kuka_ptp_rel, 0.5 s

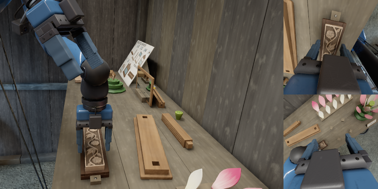R joints 10 -9 142 0 -98 0, 439 -279 329, 56 -10 -82, -17 -98 0, 94. L joints -45 25 56 0 -80 -30, 430 -130 61, 0 0 -100, -97 -26 0, 68. Torso joints 845. Base. Camera 543 -712 423, 2 95 -31, 100 0 8

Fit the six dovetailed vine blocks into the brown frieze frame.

R: PTP_REL {A1 0.03, A2 0.06, A3 -0.06, A4 0.02, A5 -0.01, A6 -0.02}
L: PTP_REL {A1 0.05, A2 -2.02, A3 16.95, A4 0.01, A5 -14.95, A6 -0.07}
